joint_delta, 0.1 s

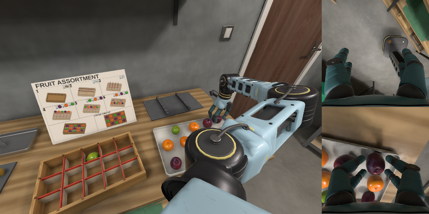R joints 82 127 -102 74 -80 74 -111, 74 -729 47, 0 0 -100, -56 -83 0, 44, tips 19 -30 131, 19 30 131, -19 30 131, -19 -30 131. L joints 28 120 -6 119 -55 97 -68, 320 383 297, 0 0 -100, 0 -100 0, 112, tips 19 66 131, 19 -66 131, -19 -66 131, -19 66 131. Torso joints 644. Base. Head -62 38. Camera 90 -78 557, 37 -70 -61, -89 -46 0

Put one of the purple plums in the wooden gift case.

R502500494500500494500501t500499500i500500500m500500500r500500500 B500500500 E501500
